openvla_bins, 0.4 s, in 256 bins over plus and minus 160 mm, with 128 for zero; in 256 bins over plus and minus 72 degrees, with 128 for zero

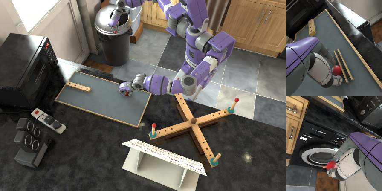R -227 -519 1908, 0 56 83, -65 63 -42, 7, tips 15 32 124, 15 63 126, 7 45 63, -10 42 56. L -115 -15 1609, -1 56 83, 94 28 -18, 18, tips 15 -24 124, 15 -72 126, 6 -44 74, -10 -40 66. Base. Camera 1345, 1 -57 -82

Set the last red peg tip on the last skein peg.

128 128 128 128 128 128 0 129 128 128 128 128 128 128 128 127 128 129 127 128 129 129 128 128 128 43 128 127 128 127 131 128 128 128 128 128 128 128 128 128 128
